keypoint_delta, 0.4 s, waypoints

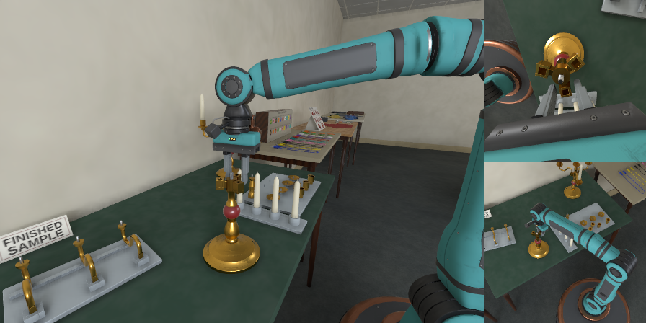R -13 202 541, 0 100 0, -92 0 38, 34. Base. Camera 411, 0 28 96, 100 -1 0

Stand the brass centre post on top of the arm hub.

R500485500499500499499500499
